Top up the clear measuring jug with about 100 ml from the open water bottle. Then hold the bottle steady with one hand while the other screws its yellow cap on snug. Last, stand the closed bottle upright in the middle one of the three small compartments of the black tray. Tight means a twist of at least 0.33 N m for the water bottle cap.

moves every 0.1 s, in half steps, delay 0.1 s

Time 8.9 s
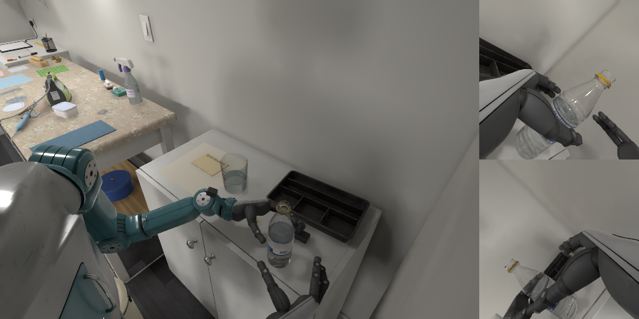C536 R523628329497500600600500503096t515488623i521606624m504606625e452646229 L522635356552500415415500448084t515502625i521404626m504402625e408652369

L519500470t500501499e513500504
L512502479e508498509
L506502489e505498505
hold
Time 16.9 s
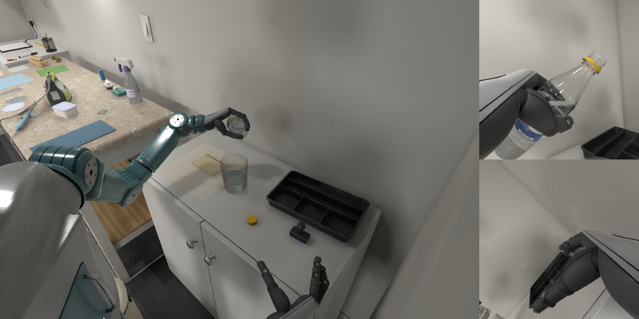C536 R523628329497500600600500503096t515488623i521606624m504606625e452646229 L500619448581543460441564451022t516476623i520435624m505442624e409636401

L493582558510498500500
L496566533518498500500
L497544507529498501500
L496522489533498500500
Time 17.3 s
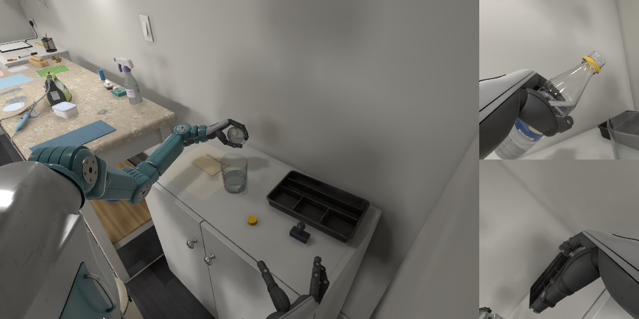C536 R523628329497500600600500503096t515488623i521606624m504606625e452646229 L499634456582547466442570458022t516476623i520435624m505442624e414636402

L497506484531500500500
L499500486525500501500
L500498492516500501500
L499498496508500500500
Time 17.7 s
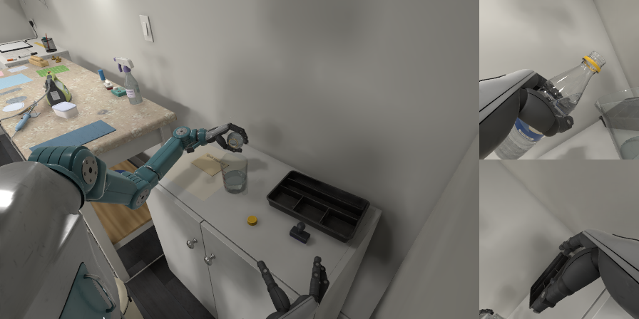C536 R523628329497500600600500503096t515488623i521606624m504606625e452646229 L499635454582552475443577471022t516476623i520435624m505442624e413638399

hold
hold
hold
L500498498508500500500
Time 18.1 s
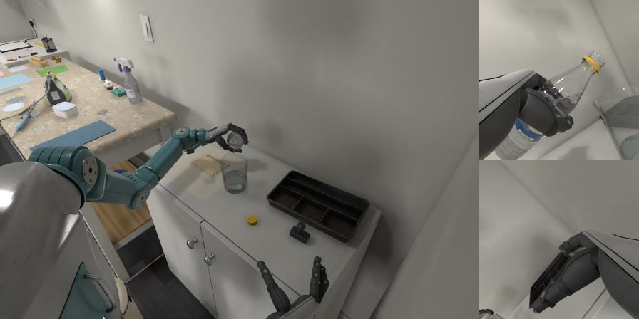C536 R523628329497500600600500503096t515488623i521606624m504606625e452646229 L499635454582552476443577471022t516476623i520435624m505442624e413638399

L500500498514500499500t499485497i500510498m500508496
L500496498518500499500
L500492498520500500500
L500488498520500500500
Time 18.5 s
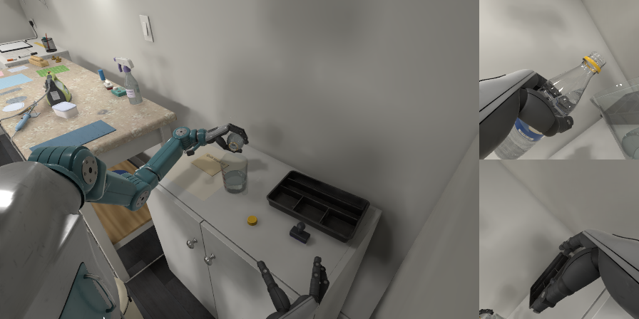C536 R523628329497500600600500503096t515488623i521606624m504606625e452646229 L499635453582554482443580480022t516476623i521435624m504442624e413638399

L500490500520500500500
L500490502520500500500t501481496i500513497m500507498
L498490502522500500500
L498492502520500498500
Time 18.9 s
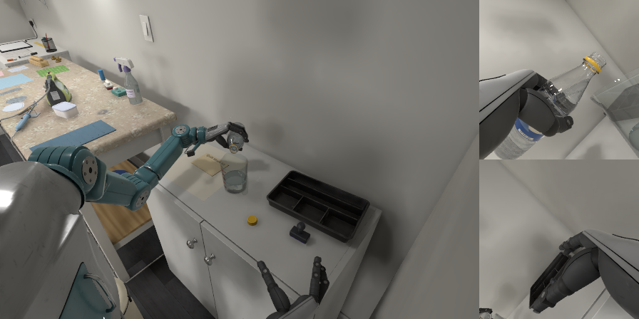C536 R523628329497500600600500503096t515488623i521606624m504606625e452646229 L499633454582556490443582492022t516476623i521435624m504442625e413638399

L500494502516500499500
L500496500
L500496500504500501500t501480496m500508497
hold
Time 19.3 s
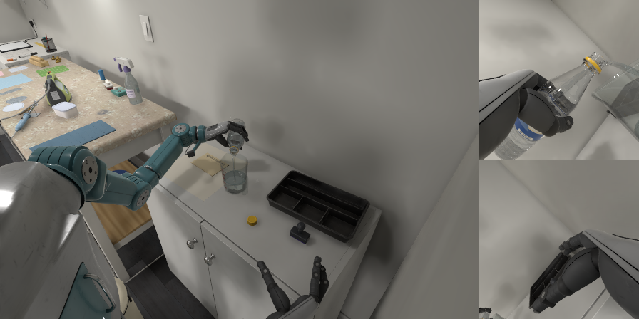C536 R523628329497500600600500503096t515488623i521606624m504606625e452646229 L499632454583556494444583498022t516476623i521435624m504442625e414638399

hold
L498498498502500500500
hold
L500498500502500502500
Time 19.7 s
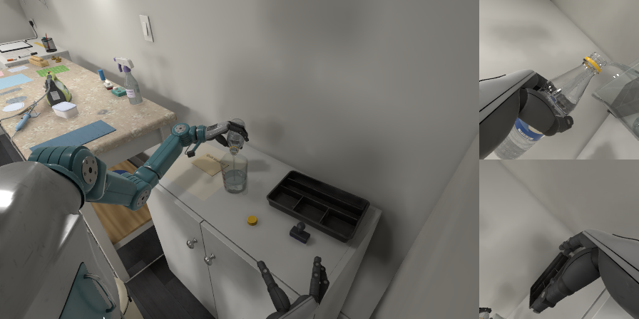C536 R523628329497500600600500503096t515488623i521606624m504606625e452646229 L499632454583556494444583498022t516475623i521435624m504442625e414638399

hold
hold
L498496500502500500500
hold
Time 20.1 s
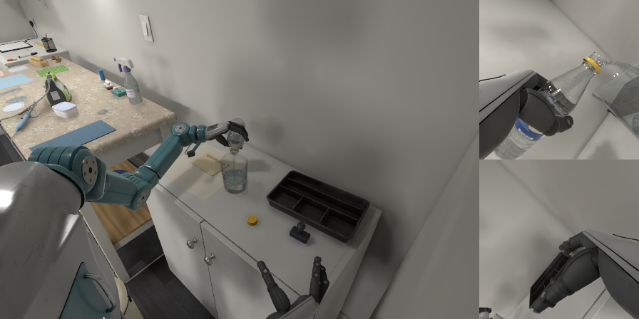C536 R523628329497500600600500503096t515488623i521606624m504606625e452646229 L499632454583556495444583499022t516475623i521435624m504442625e414638399

hold
L500498498502500502500
hold
L500498500502500500500
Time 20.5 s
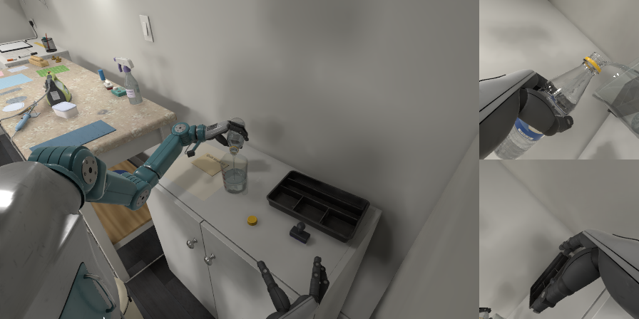C536 R523628329497500600600500503096t515488623i521606624m504606625e452646229 L499632454583556495444583500022t516475623i521435624m504442625e413638399

L500498500502500500500
hold
hold
L498498500502500500500
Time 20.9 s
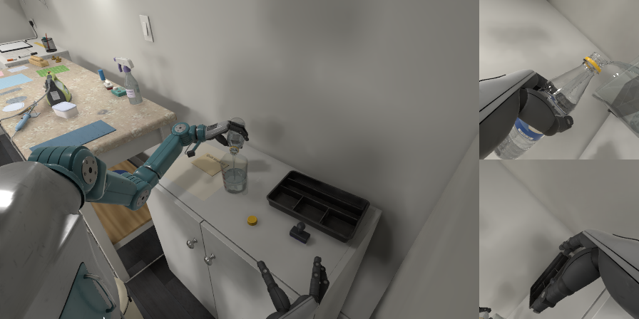C536 R523628329497500600600500503096t515488623i521606624m504606625e452646229 L499632454583556495444583500021t516475623i521435624m504442625e414638399

hold
hold
hold
hold
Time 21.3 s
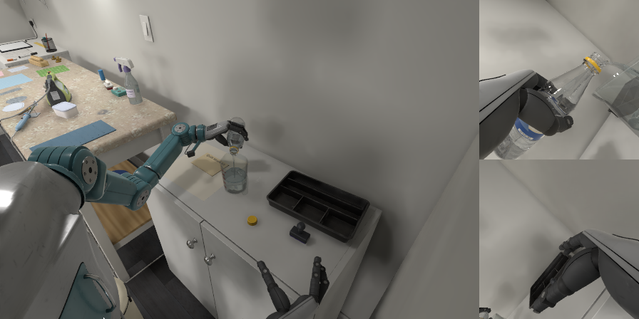C536 R523628329497500600600500503096t515488623i521606624m504606625e452646229 L499632455583556496444583501021t516475623i521435624m504442625e414638399

hold
L500498500502500502500
hold
hold
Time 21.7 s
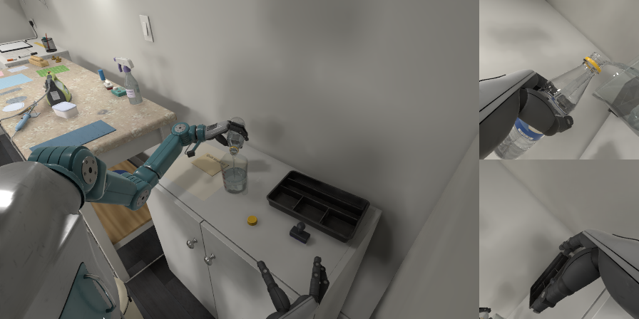C536 R523628329497500600600500503096t515488623i521606624m504606625e452646229 L499632455583556496444583501021t516475623i521435624m504442625e414638399

L500498500502500500500
hold
L500498500502500500500
hold
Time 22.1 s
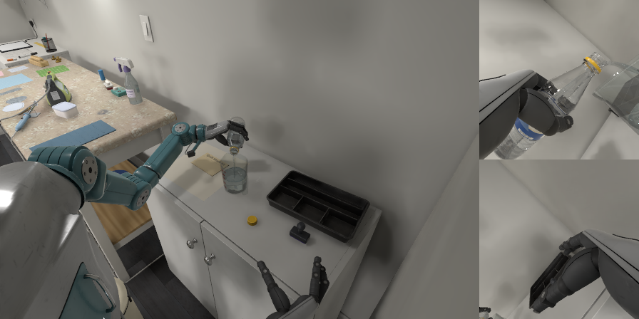C536 R523628329497500600600500503096t515488623i521606624m504606625e452646229 L499632455583556497444583502021t516475623i521435624m504442625e414638399

L500498498502500502500
hold
hold
L498498500502500500500
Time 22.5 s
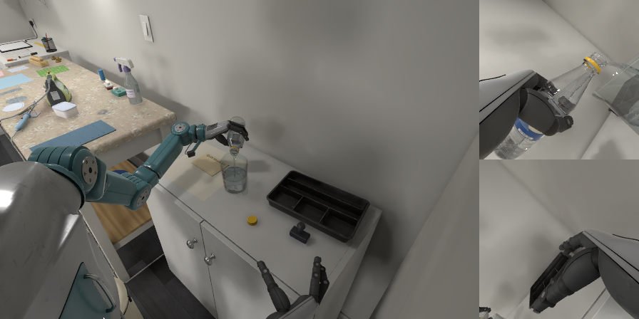C536 R523628329497500600600500503096t515488623i521606624m504606625e452646229 L499631454583556497444583503021t516475623i521435624m504442625e414638399

hold
hold
L500500500498500500500
L500502500492500502500
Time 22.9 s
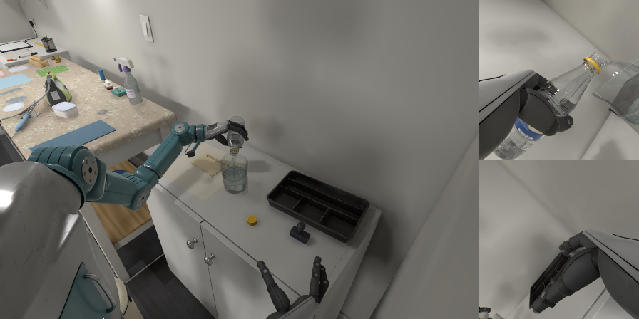C536 R523628329497500600600500503096t515488623i521606624m504606625e452646229 L499631455583556497444583503021t516475623i521435624m504442625e414638399

L500506500486500501500
L500506498480500502500
L499508496474500501500
L499508496472500501500
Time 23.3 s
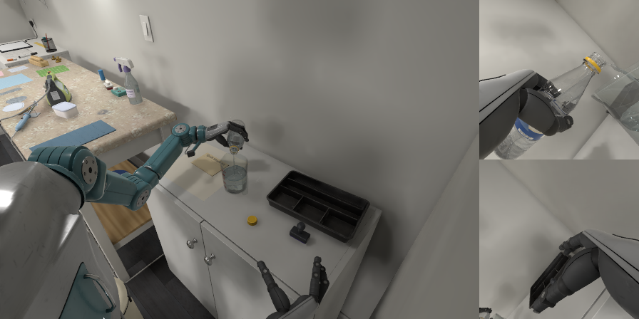C536 R523628329497500600600500503096t515488623i521606624m504606625e452646229 L499633454582556489444582491021t516475623i521435624m504442625e414638399

L500510498474500501500
L500508500478500500500
L500506502484500501500
L500504500488500502500
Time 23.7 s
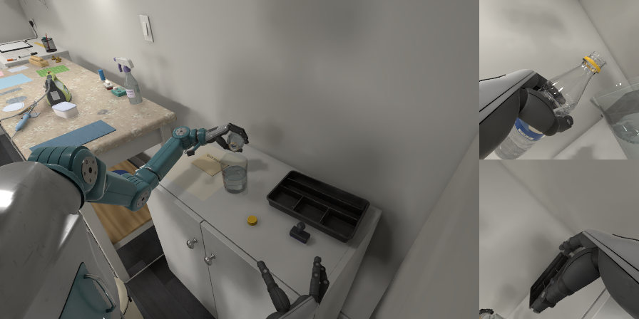C536 R523628329497500600600500503096t515488623i521606624m504606625e452646229 L499635453582553480443579477021t516475623i521435624m504442625e414638399

hold
hold
hold
hold
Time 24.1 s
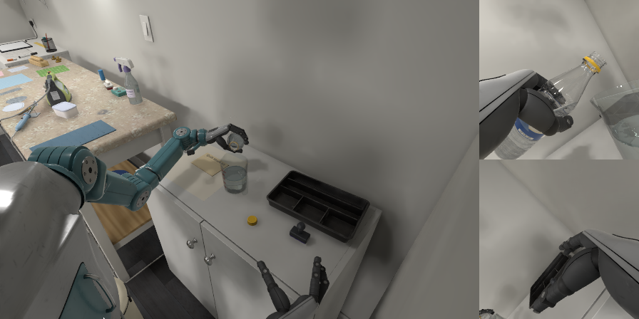C536 R523628329497500600600500503096t515488623i521606624m504606625e452646229 L499635453582553478443578475021t516475623i521435624m504442625e414638399

hold
hold
hold
hold
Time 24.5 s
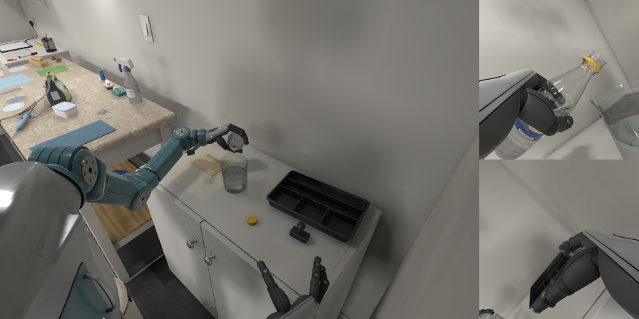C536 R523628329497500600600500503096t515488623i521606624m504606625e452646229 L499635453582553478443578475021t516475623i521435624m504442625e414638399

hold
hold
hold
hold
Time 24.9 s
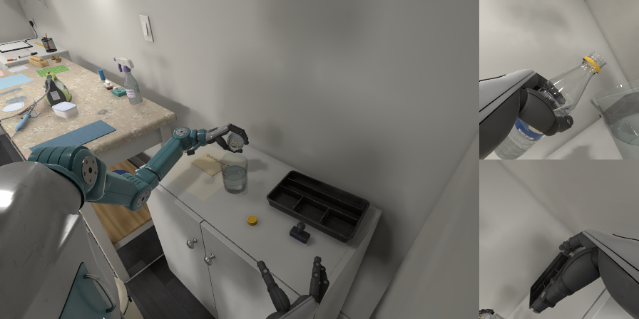C536 R523628329497500600600500503096t515488623i521606624m504606625e452646229 L499635453582553478443578475021t516475623i521435624m504442625e414638399

L498500502496500501500
L499500504490500500500
L500500508482500500500
L502500510474500501500
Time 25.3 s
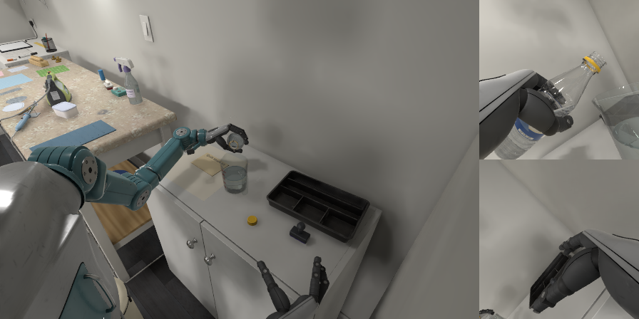C536 R523628329497500600600500503096t515488623i521606624m504606625e452646229 L499635454582551474443576469021t516475623i521435624m504442625e414638399

L500496512466500503500
L500486510464500503500e495486515
L505466495468500502500e485492509
L510448476474500501500e477502498
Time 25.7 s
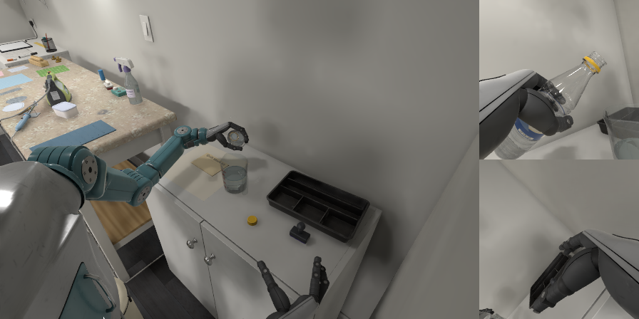C536 R523628329497500600600500503096t515488623i521606624m504606625e452645229 L500632455581544462442565452021t516475623i521435624m504442625e413636402

L513430453482500501500
L516422436490500502500
L516416428492500500500
L518418425492502500500
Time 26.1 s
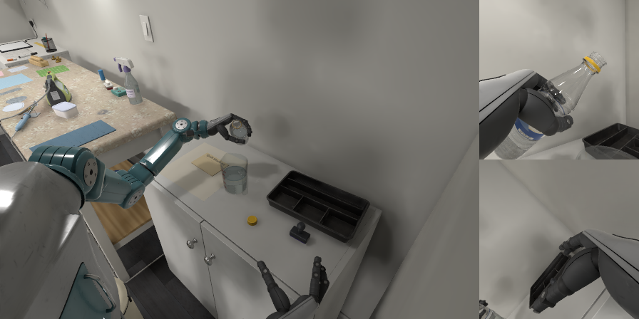C536 R523628329497500600600500503096t515488623i521606624m504606625e452646229 L503617443581541458441559445021t516475623i521435624m504442625e407637400

L517424421490502500500
L518432415486504501500
L517448407480504502500
L516462403474504503500
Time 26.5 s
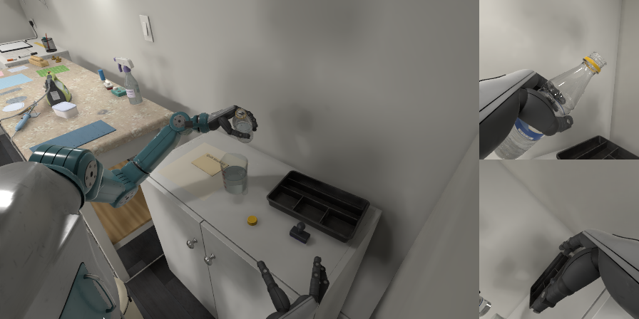C536 R523628329497500600600500503096t515488623i521606624m504606625e452646229 L507603425580537452440553440021t516475623i521435624m504442625e402636401

L515480399468504502500
L513492398464506503500
L511508400460506504500
L510518406460506504500
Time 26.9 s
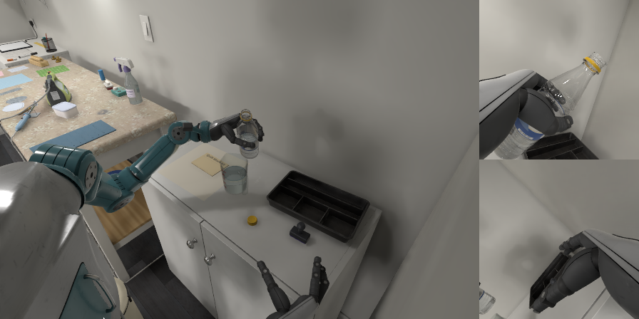C536 R523628329497500600600500503096t515488623i521606624m504606625e452646229 L510601404577526442437535431021t515475623i521435624m504442625e401640395

L510526406462506503500
L514532404464506503500
L517538401466506505500
L524542402470506504500
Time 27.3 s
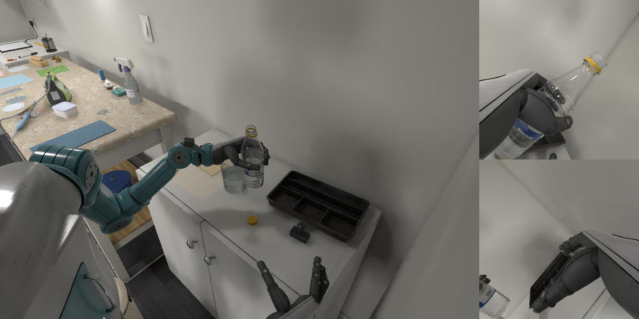C536 R523628329497500600600500503096t515488623i521606624m504606625e452646229 L512607383575510434433514427021t515475623i521435624m504442625e403648380

L528548405476504503500e511528420
L535552410482504503500t503481495i500514496m501509496e502514447
L540556415490502502500e501506473
L544560420e506504487
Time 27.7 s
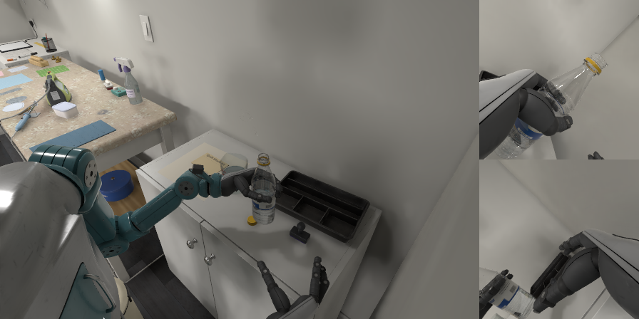C536 R523628329497500600600500503096t515488623i521606624m504606625e452645229 L520617364573502432432503427020t515474623i521435624m504442625e405652368

L545564426e513504491
L541560437e516504487
L525558461
L509552484
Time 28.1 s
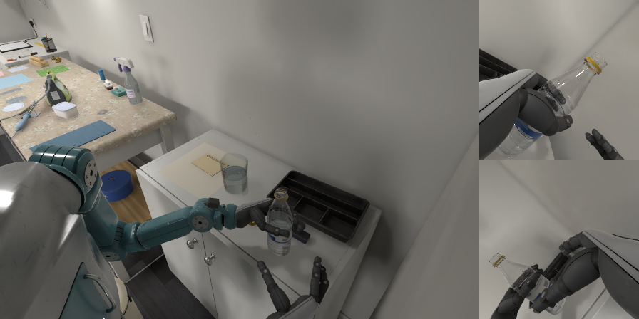C536 R523628329497500600600500503096t515488623i521606624m504606625e452646229 L528630351573502432432503427020t516474622i521435624m504442625e407653365

L502538498
L500520500
L500508500
hold
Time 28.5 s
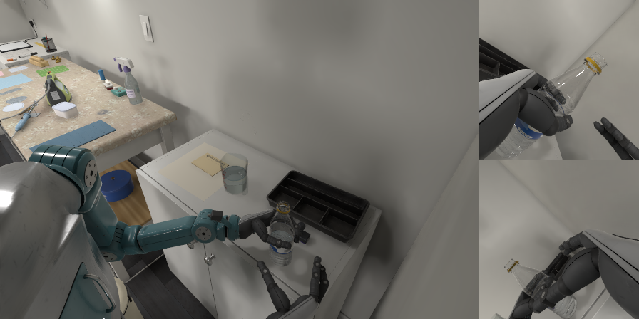C536 R523628329497500600600500503096t515488623i521606624m504606625e452646229 L528635351573502432432503427020t516474622i522435624m504443625e406653365

hold
Rt500502501i500498501m500497500 L500502500498500500500t502486497i499510497m500507497
Rt500505501i500495501m500495500 Lt500495499i500503499m500502499
Rt500504501m500495500 Lt500501500i500499500m500499500
